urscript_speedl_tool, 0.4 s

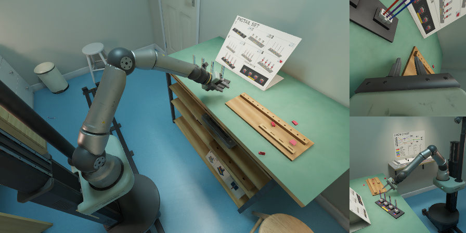R 230 634 712, 79 61 9, 61 -77 -20, 36. Base. Camera 697, -6 77 64, 100 8 0

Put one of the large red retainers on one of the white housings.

speedl(in_tool([-0.042, 0.038, 0.036, 0.01, 0.04, -0.73]), a=5)
rq_move(172)
set_base([0.000, 0.000, 0.000])
